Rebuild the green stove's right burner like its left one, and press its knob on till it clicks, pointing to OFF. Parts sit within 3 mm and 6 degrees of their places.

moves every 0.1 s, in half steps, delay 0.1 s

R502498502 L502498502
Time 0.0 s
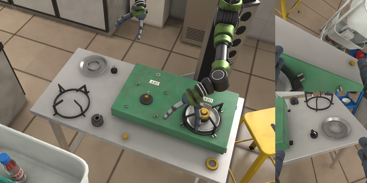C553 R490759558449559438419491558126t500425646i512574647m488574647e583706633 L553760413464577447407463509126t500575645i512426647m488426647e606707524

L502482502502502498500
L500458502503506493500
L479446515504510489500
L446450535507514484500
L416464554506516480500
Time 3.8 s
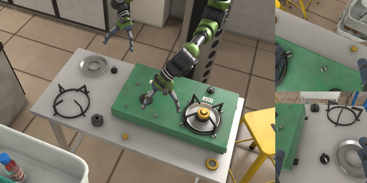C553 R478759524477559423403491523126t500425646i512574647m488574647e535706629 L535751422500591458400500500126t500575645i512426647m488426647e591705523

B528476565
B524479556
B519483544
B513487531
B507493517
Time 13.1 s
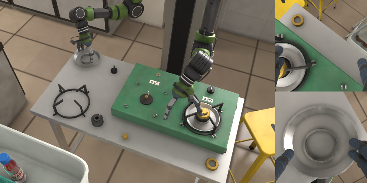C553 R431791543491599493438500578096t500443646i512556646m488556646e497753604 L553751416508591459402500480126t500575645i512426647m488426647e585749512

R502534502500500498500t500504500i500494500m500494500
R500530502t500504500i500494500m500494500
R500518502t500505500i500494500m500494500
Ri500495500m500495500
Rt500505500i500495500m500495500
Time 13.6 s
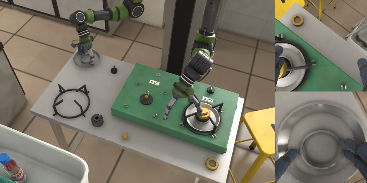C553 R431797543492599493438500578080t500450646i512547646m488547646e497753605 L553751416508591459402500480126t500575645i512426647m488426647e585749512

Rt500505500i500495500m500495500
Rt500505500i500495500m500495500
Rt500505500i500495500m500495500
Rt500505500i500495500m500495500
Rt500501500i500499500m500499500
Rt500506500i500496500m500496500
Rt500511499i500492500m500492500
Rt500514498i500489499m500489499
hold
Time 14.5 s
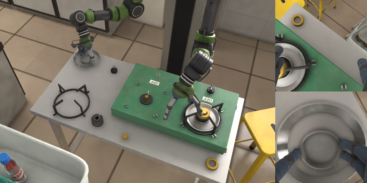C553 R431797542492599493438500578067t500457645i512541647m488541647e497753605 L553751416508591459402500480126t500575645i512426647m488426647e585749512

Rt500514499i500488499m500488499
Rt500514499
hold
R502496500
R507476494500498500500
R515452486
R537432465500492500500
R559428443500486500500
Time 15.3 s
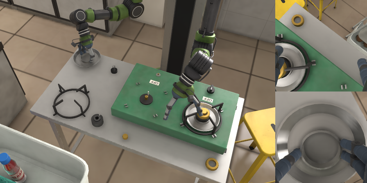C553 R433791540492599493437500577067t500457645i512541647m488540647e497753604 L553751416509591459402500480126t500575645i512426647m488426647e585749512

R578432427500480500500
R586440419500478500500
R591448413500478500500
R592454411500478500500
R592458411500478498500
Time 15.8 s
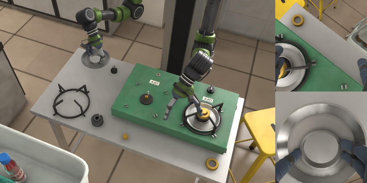C553 R451778522493599493425499567067t500457645i512541647m488540647e496753598 L553751416509591459402500480126t500575645i512426647m488426647e585749512

R592462411498478498500
R592464411498476498500
R594466411498476498500
R594468411500476500500
R594470411500478500500
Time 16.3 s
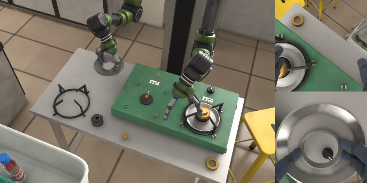C553 R471771503494599492415499553067t500457645i512541647m488540647e495751587 L553751416509591459402500480126t500575645i512426647m488426647e585749512

R594472411500478500500
R594474409500478498500
R596476408498478498500
R596478408498478498500
R596482410498478498500
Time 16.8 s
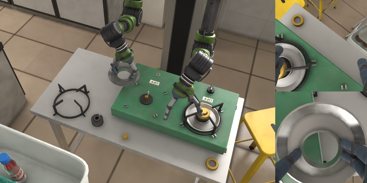C553 R492766482496600491408499538067t500457645i512541647m488540647e497745571 L553751416508591459402500480126t500575645i512426647m488426647e585749512

R594486411500476498500
R594492409500476500500
R592502411498478500500
R578522427498484500500
R558544448498490498500
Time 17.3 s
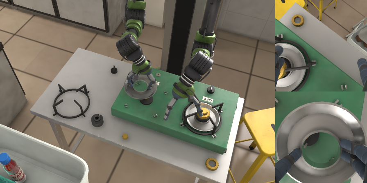C553 R512766463497600491403499522067t500457645i512541647m488540647e502736554 L553751416508591459402500480126t500575645i512426647m488426647e585749512

R531554472
R512552489498498498500
R502534500
R499518504
hold
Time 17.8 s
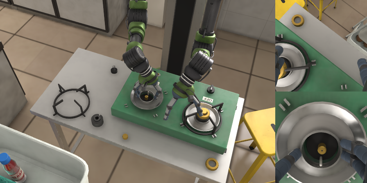C553 R516775459498600490402500520067t500457645i512541647m488540647e504735553 L553751416508591459402500480126t500575645i512426647m488426647e585749512

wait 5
R499496504
hold
hold
hold
R498498502
R498502502
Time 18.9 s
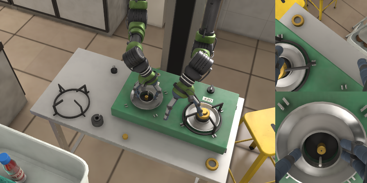C553 R516775459498599490402500520067t500457645i512541647m488540647e504735553 L553751416508591459402500480126t500575645i512426647m488426647e585749512

R498504502
R498506502
R498508502
R498508502
R499510504
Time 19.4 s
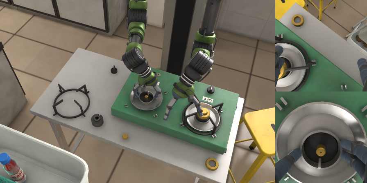C553 R516777459498599490402500520067t500457645i512541647m488540647e504735553 L553751416508591459402500480126t500575645i512426647m488426647e585749512

R501508504
R501506504
R500502502
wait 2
Rt500510499i500491499m500491499
Rt500504500i500497500m500497500
Rt500499500i500501500m500501500
Rt500498500i500502500m500502500
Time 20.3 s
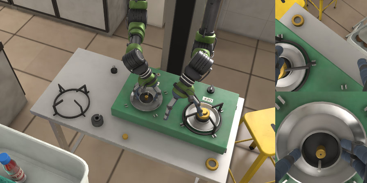C553 R516778459498599490402500520071t500455645i512543647m488542647e504735554 L553751416508591459402500480126t500575645i512426647m488426647e585749512

Rt500497500i500503500m500503500
Rt500496500i500504500m500504500
Rt500492500i500509500m500511500
Rt500494500m500513500
R499498504500500500500i500505500m500512500
R498492502m500508499 L493500506t500495500i500505500m500505500
R498466502m500503499 L470502511500504500500t500488500i500512500m500512500
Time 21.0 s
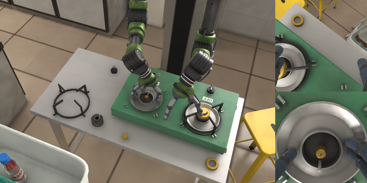C553 R516778459498600490402500520089t500447645i512551647m488555647e504735554 L553751416508591459402500480126t500575645i512426647m488426647e584749512

R495440507498500500500m500497500 L440508516500508500500t500488500i500512500m500512500
R479418525494502501500m500495501 L407514523502518500500t500489500i500511500m500511500
R456416549488504503500 L382518529502526500500t500489500i500511500m500511500
R431432573482504504500 L368522532502532502500t500489500i500511500m500511500
R414454591481504504500m500499500 L364522533502534502500t500497500i500503500m500503500
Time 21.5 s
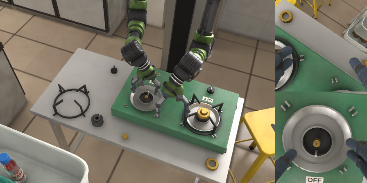C553 R513766462497599487402499521088t500447645i512552647m488553647e503737556 L540754419505591459401500489099t500559646i512443647m488443647e581749512

R406472602479506505500 L364524533504536501500t500482500i500513500m500513500
R403482604479506505500 L366526533504536501500t500498500i500502500m500502500
R403490604479506505500 L368530532504536501500t500482498i500514499m500514499
R402494602479506507500 L368532532504536501500t500504499i500498499m500498499
R407496597479506507500 L368532532502536502500i500497500m500497500
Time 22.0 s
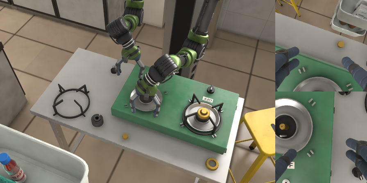C553 R491759484492595470403500525087t500447645i512552647m488552647e498749581 L507760426494592462401500517067t500541646i512457647m488457647e570746509

R416498589483506506500 L368534532502536500500t500509500
R431498573487504505500 L370538532502536500500
R449500555 L369542530504536499500
R470500531 L373548529504536501500
L377554528504534501500
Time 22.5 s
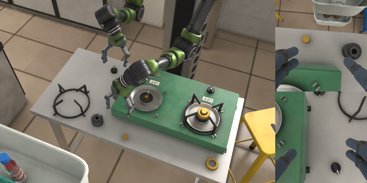C553 R475759499488591460404500528087t500447645i512552647m488552647e498752593 L481768432486593466408501540080t500549645i512452647m488452647e560741505

L391564525502532500500
L410568521502526500500
L442568515500518500500
L469558509500510502500
L491538504
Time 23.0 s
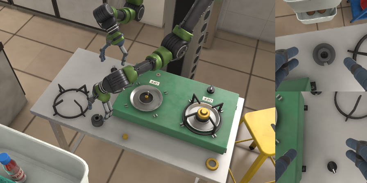C553 R474759501488591460404500528087t500447645i512552647m488552647e498752594 L457783437480594472420501560081t500549645i512452647m488452647e547731500

R503498503498500500500
hold
L502498502
hold
hold
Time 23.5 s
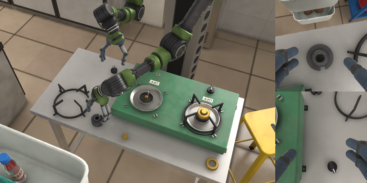C553 R474759501488591459404500528087t500447645i512552647m488552647e498752595 L457787437479594473420500561081t500549645i512452647m488452647e547731500

hold
R502500500
hold
R502500500
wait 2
L502516502t500495500i500504500m500504500
L502534500
L502544500t500495500i500504500m500504500
L502538500t500495500i500504500m500504500
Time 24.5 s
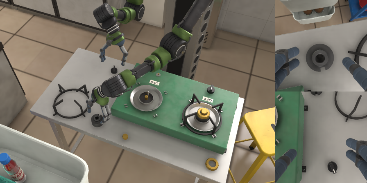C553 R474759501488591459404500528087t500447645i512552647m488552647e498752594 L457790437479594473420500561074t500545645i512455647m488455647e546731500

L502524502t500495500i500505500m500505500
Lt500495500i500505500m500505500
R502498502 L502502502t500495500i500505500m500505500
Lt500495500i500505500m500505500
Lt500495500i500505500m500505500
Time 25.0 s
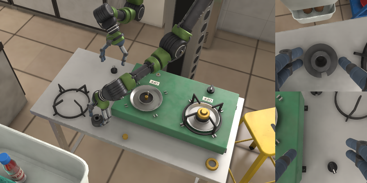C553 R474759501488591459404500528087t500447645i512552647m488552647e498752594 L457795437479594473420500561060t500538645i512461647m488461647e546730499

Lt500495500i500505500m500505500
Lt500499500i500505500m500505500
Lt500501500i500501500m500501500
Lt500493499i500505499m500505499
Lt500485497i500509498m500509498
Lt500480495i500513497m500513497
Li500513497m500513497
Li500515497m500515497
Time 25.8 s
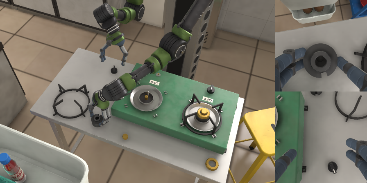C553 R474759500488591459404500528087t500447645i512552647m488552647e498752594 L457795437479594473420500561050t500533645i512466647m488466647e546730499

L502492502
L502472502
L505446503
L516416507
L532396513500502498500
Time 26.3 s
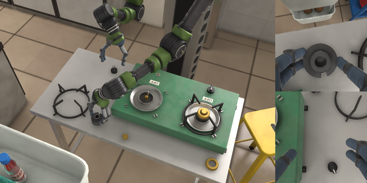C553 R474759500488591459404500528087t500447645i512552647m488552647e498752594 L457788437479594473420500561050t500533645i512466647m488466647e547732500

L552392521
L570398527500502500500
L588412533500502500500
L599426537
L608442541500502500500
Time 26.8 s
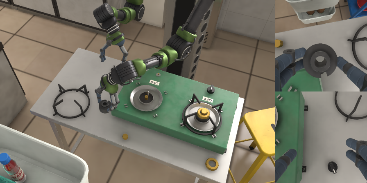C553 R474759501488591459404500528087t500447645i512552647m488552647e498752594 L472767443478594473421500562050t500533645i512466647m488466647e557740506

L613454544502504500500
L617466545
L619476546
L621488546500502498500
L619496546
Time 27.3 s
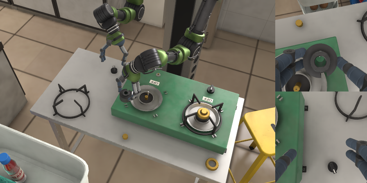C553 R474759500488591459404500528087t500447645i512552647m488552647e498752594 L497760452478594473423500563050t500533645i512466647m488466647e571748515

L610506542500504498500
L595516538
L568526528
L541532517
L518524508
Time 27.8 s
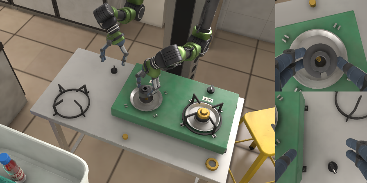C553 R474759500488591459404500528087t500447645i512552647m488552647e498752594 L515764459478594473424500565050t500533645i512466647m488466647e583752526

hold
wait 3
L503498503
L503502503502500498500
L500506502
L500510502
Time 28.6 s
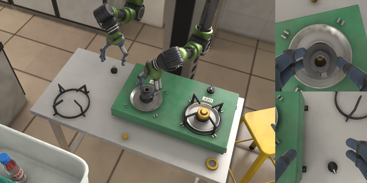C553 R474759500488591459404500528087t500447645i512552647m488552647e498752594 L516766459479594474424501565050t500533645i512466647m488466647e583753527

L500510502
L500512502
L500512502
L500512502
L503510503
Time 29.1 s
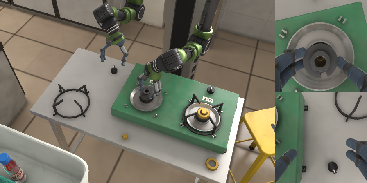C553 R474759500488591459404500528087t500447645i512552647m488552647e498752594 L516769459479594474424501565050t500533645i512466647m488466647e584753528

L503510503
L503510503
L500512502
L500512502
L500512502
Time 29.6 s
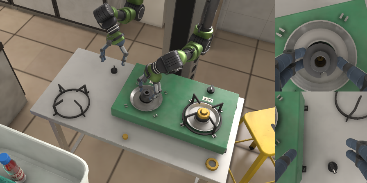C553 R474759500488591459404500528087t500447645i512552647m488552647e498752594 L516772459479594474424501565050t500533645i512466647m488466647e585753529

L500510502
L500510502
L500508502
hold
hold
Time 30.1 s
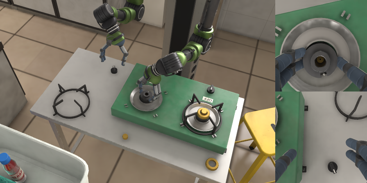C553 R474759500488591459404500528087t500447645i512552647m488552647e498752594 L516774459479594474424501565050t500533645i512466647m488466646e585753530

L500498502
hold
hold
hold
L500498502500500500500
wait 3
Lt500483496i500514497m500514497
Lt500492499i500507499m500507499
L502500502t500501500i500499500m500499500
L502502502t500502500i500498500m500498500
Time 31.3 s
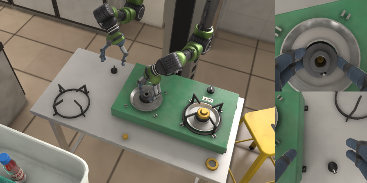C553 R474759500488591459404500528087t500447645i512552647m488552647e498752594 L516774459480594474424501565051t500534645i512466647m488466646e585753530

L502502502500500502500t500502500i500497500m500497500
Lt500503500i500496500m500496500
Lt500509500i500492500m500490500
Lt500512500i500489500m500484500
Lm500487500
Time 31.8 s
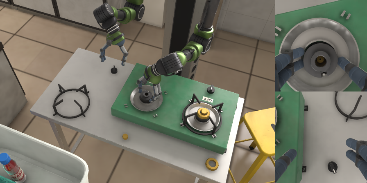C553 R474759501488591459404500528087t500447645i512552647m488552647e498752594 L516775459479594475424501565065t500541645i512459647m488460646e585753530

L500498502i500495500m500495500
Lm500501500
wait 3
L500496502
hold
hold
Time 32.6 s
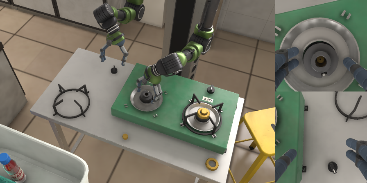C553 R474759500488591459404500528087t500447645i512552647m488552647e498752594 L516774459479594475424500565079t500548645i512453647m488452646e585753530

hold
L500472502t500494500i500505500m500505500
L497446497t500487500i500512500m500512500
L480440468503494497500t500487500m500512500
L462456433506488492500t500499500i500501500m500501500
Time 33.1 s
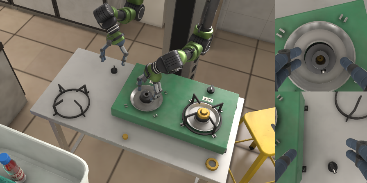C553 R474759501488591459404500528087t500447645i512552647m488552647e498752594 L515768458479594475423500564059t500538645i512462647m488462646e583752526

L445484404512482491500t500495500i500504500m500504500
L436508390512478491500t500497500i500504500
L435528386514476491500t500496500m500505500
L435538388514476491500t500497500
L438548391515478493500t500490498i500508499m500508499
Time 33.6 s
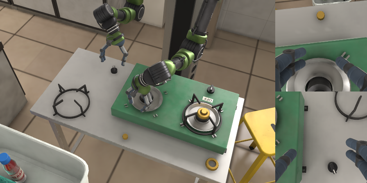C553 R474759500488591459404500528087t500447645i512552647m488552647e498752594 L502770435490598482414500552051t500534645i512466647m488466647e568743504

L441556396513478493500t500497500i500503500m500502500
L448568409511478493500t500502500i500500499
L458574425511480495500t500505501i500498500
L472572451507486496500
L488562474504492499500
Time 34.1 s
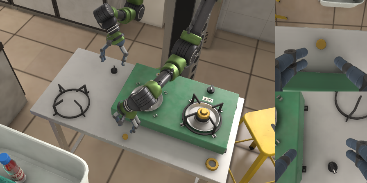C553 R474759500488591459404500528087t500447645i512552647m488552647e498752594 L492784416497600492408500538048t500533645i512468646m488468646e557728487

L496540493
hold
L500504502
hold
hold
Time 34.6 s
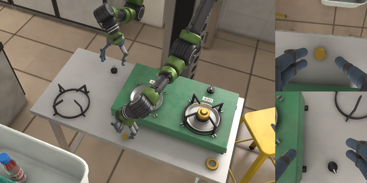C553 R474759501488591459404500528087t500447645i512552647m488552647e498752594 L491789415497600492407500537048t500533645i512468646m488468646e556727486

L500514502t500496500i500504500m500504500
L502528502t500495500i500505500m500505500
L502534502t500495500m500505500
L502530502t500495500i500505500m500505500
L500520502t500495500i500505500m500505500
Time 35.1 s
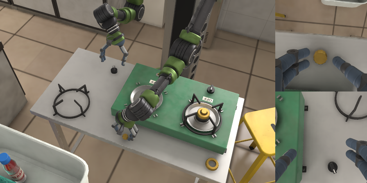C553 R474759500488591459404500528087t500447645i512552647m488552647e498752594 L491794415497600492407500537038t500528645i512473646m488474646e556726485

Lt500495500i500505500m500505500
L501502504t500495500i500505500m500505500
Lt500495500i500505500m500505500
Lt500495500i500504500m500505500
Lt500495500i500505500m500505500
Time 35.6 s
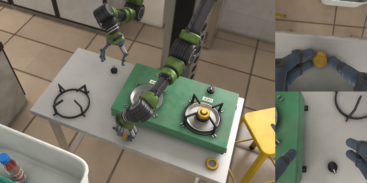C553 R474759500488591459404500528087t500447645i512552647m488552647e498752594 L491796415497600492407500537023t500520645i512480646m488481647e556726485

Lt500498500i500505500m500505500
Lt500501500i500505500m500499500
Lt500488495i500508497m500509497
Lt500475488i500516493m500518492
Lt500473487i500518492m500520492
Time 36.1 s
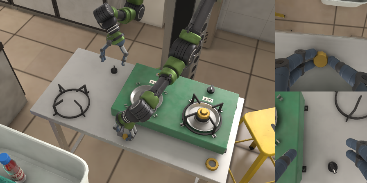C553 R474759500488591459404500528087t500447645i512552647m488552647e498752594 L491796415497600492407500537017t500517645i512484646m488483646e556726485

Lt500478490i500516493m500518493
hold
L500492502
L503468505500498500500i500517493m500519492
L507440513500496500500
L518412533500494498500
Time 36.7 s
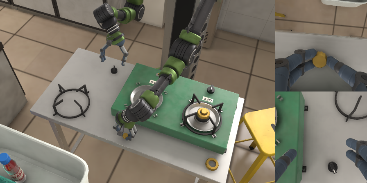C553 R474759500488591459404500528087t500447645i512552647m488552647e498752594 L491792416497600492407500536017t500517644i512484646m488483646e557728486

L529396555499492496500t500478490i500518493m500520492
L540396577499490496500t500475488i500520491m500523490
L550400591499488496500t500472485i500523489m500525488
L556412600501488496500t500471484i500524488m500526487
L557420606501488496500i500524489m500526488
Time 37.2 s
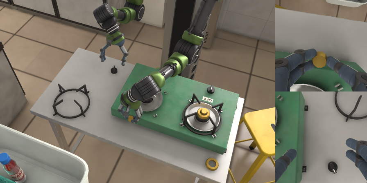C553 R474759501488591459404500528087t500447645i512552647m488552647e498752594 L498773429499600491405502530016t500516644i512484646m488483646e562737496

L560430609501488496500
L561442613501488496500
L560462611501488496500
L556486600501490496500
L539514571501492496500
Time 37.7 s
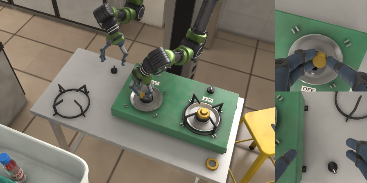C553 R474759501488591459404500528087t500447645i512552647m488552647e498752594 L512760454503599490402505521016t500516644i512484646m488483646e573748515

L522532540
L510532516
L503518505502500500500
hold
hold
